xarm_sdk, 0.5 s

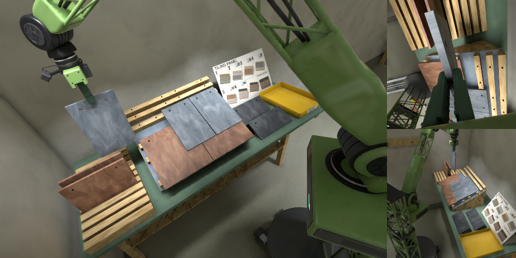R 925 155 402, 1 0 -100, 82 -58 1, 9. Camera 321 501 712, 39 -65 -65, -90 -40 -15
arm.set_servo_cartesian([924.9, 155.0, 402.4, 179.7, -0.2, 54.8])
arm.set_gripper_position(70)

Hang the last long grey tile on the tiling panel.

arm.set_servo_cartesian([830.3, 85.9, 389.0, 182.8, 0.2, 54.8])
arm.set_gripper_position(2)
